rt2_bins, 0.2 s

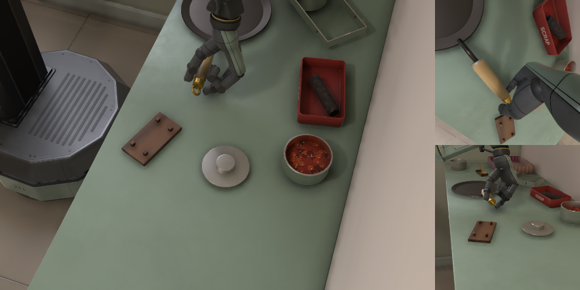R 673 -184 49, -53 -50 -69, 75 10 -65, 20, tips 19 29 149, 20 84 150, 8 52 89, -13 48 79. Camera 1009 -949 1122, -19 49 -85, 93 36 0

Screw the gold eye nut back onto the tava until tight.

0 128 128 128 133 98 126 212 128 128 128 128 128 128 128 128 128 128 128 128
